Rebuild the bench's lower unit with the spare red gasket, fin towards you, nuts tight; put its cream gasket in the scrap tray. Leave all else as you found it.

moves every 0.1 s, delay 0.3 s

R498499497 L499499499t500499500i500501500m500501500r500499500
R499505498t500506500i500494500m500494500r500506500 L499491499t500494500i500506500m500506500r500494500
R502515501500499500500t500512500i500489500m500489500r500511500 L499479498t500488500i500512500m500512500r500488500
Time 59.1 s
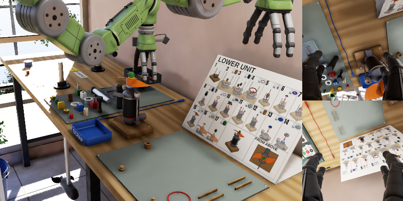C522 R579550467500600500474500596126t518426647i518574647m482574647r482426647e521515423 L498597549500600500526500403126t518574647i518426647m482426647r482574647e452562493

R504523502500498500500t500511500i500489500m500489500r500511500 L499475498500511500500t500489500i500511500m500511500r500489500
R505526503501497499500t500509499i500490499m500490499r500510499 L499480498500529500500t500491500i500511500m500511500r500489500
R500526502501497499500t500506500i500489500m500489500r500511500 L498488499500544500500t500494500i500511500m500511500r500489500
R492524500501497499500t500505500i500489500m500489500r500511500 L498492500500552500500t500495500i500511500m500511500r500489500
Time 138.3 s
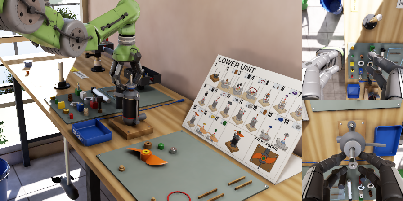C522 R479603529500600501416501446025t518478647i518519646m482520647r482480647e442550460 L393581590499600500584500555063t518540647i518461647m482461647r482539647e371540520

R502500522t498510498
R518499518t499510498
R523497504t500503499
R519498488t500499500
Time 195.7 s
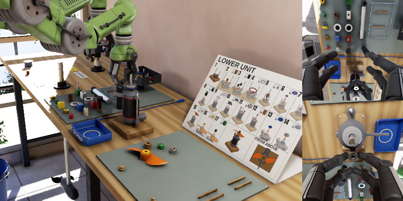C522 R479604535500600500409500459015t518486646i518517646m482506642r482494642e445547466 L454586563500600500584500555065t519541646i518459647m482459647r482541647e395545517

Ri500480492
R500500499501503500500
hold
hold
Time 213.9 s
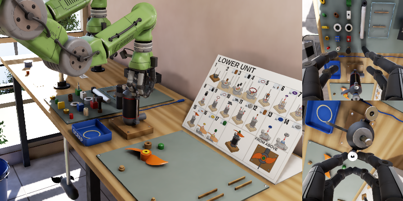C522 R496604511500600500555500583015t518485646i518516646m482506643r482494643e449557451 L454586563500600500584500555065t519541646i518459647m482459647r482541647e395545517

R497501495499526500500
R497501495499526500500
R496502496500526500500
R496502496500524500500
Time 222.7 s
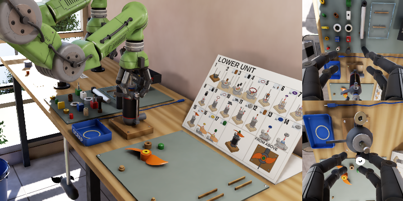C522 R491603508500600501584499554036t518481646i518532649m482520647r482479646e446561447 L453586563500600500584500555065t519541646i518459647m482459647r482541647e395545517

R515498519i500496499
R500499521i500501500
R489499520i500503501
R481499519
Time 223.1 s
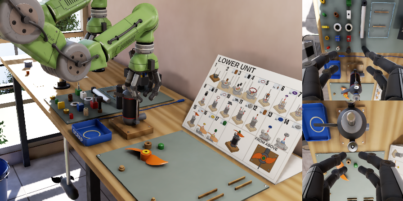C522 R500604507499600500584500554022t518480646i518518646m482520647r482479646e451556450 L454586562500600500584499555065t519541646i518459647m482459647r482541647e395545516

R476499508t502511498
R473499492t501510498
R483500480t500502499
R497500476t500499500
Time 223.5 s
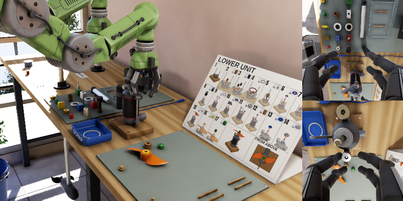C522 R495604514500600500584500555028t518476647i518520647m482520647r482479646e449556453 L454586562500600500584499555065t519541646i518459647m482459647r482541647e395545517

R508502475i500495499
R516502477i500490498
R522501491i500484496
R526500508i500485496
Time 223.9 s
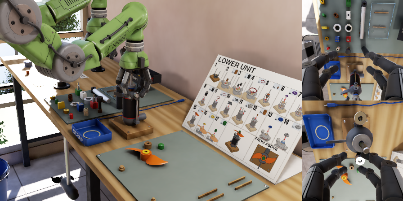C522 R490603509500600501584499555035t518481646i518531649m482520647r482479646e446561447 L453586563500600500584500555065t519541646i518459647m482459647r482541647e395545517

R516498519i500497499
R500499521i500502501
R489499521
R482499521501498500500i500503501
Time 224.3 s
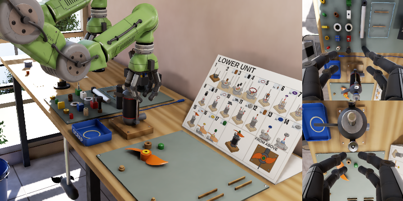C522 R500604508499600500584500554021t518480646i518517645m482520647r482479646e451556450 L454586562500600500584500555065t519541646i518459647m482459647r482541647e395545517

R484499512501486499500t503509498
R490499499500473499500t502510498
R499501490500466500500
R507500488500466500500t500500501
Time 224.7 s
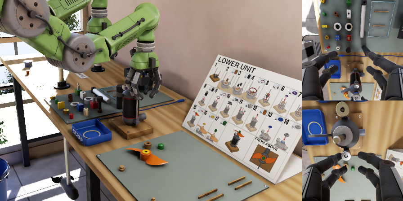C522 R496604514499600500582500557029t518475647i518520646m482520647r482479646e450555453 L454586562500600501584499555065t519541646i518459647m482459647r482541647e395545517

R506500490500478500500
Rt499498500
hold
hold
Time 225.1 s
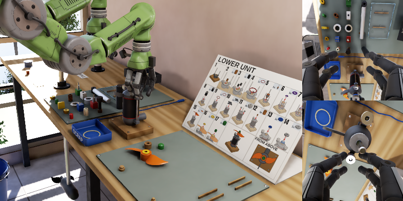C522 R496604512500600500548500588025t519480647i518521647m482520647r482479646e449556451 L454586563500600500584500555065t519541646i518459647m482459647r482541647e395545517

hold
hold
R500500500t500505500i500494500m500495500r500505500
Rt500511500i500489500r500510500
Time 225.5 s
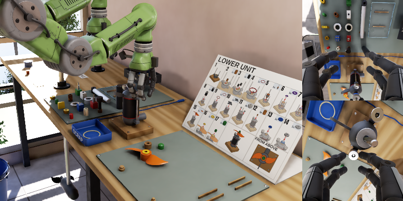C522 R496604511500600500546500589026t518479647i518521647m482520647r482479646e449556451 L454586563500600500584500555065t519541646i518459647m482459647r482541647e395545517

R500500499t500507500i500495500m500495500
Rt500499500i500500499m500495500r500505500
Ri500500499m500495500r500503500
Rt500510496i500487495m500491496r500509496
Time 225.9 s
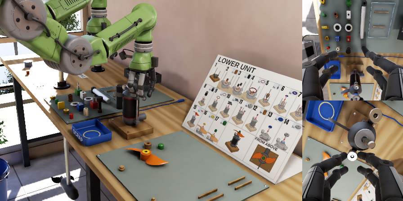C522 R496604512500600500546500589017t518484648i518517648m482516647r482487646e450556451 L454586563500600500584500555065t519541646i518459647m482459647r482541647e395545517

Rt500524489i500468484m500474485r500527485
Rt500535480i500455470m500462472r500539471
Rt500537477i500452465m500463471r500537470
Rr500536471
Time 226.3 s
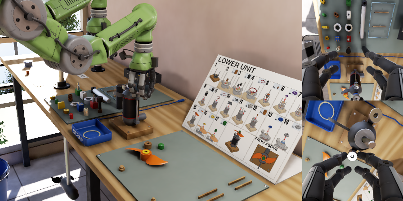C522 R496605512500600500546500589016t518484647i518516646m482508644r482494644e450556451 L454586563500600500584500555065t519541646i518459647m482459647r482541647e395545517

Rm500464472
hold
hold
R500498499
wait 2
R499498498501509500500
R498498497501519500500
R497498496500525500500
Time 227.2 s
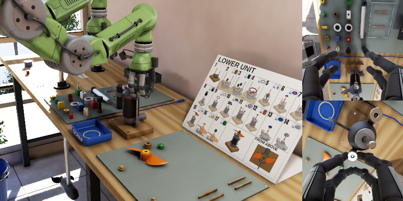C522 R496605511500600500546500589013t518486646i518515646m482506643r482497643e450556451 L454586563500600500584500555065t519541646i518459647m482459647r482541647e395545517

R497498496500524500500
R498498497500519500500
R498498497500513500500
R499498498500510500500
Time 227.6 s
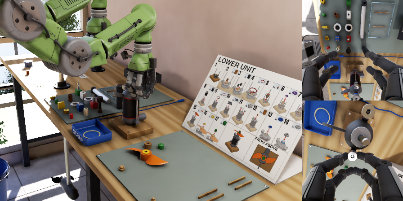C522 R495605511500600500567500574013t517486646i518515646m482506643r482497643e449557450 L454586563500600500584500555065t519541646i518459647m482459647r482541647e395545517

R499498498501509500500
R499498498501508500500
R500499499500497500500
hold
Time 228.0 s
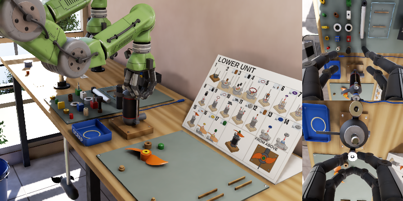C522 R495605510500600500580500561013t517486646i518515646m482506643r482497643e448558450 L454586563500600500584500555065t519541646i518459647m482459647r482541647e395545517

hold
hold
hold
Rt501521490i499470485m500478487r500522487
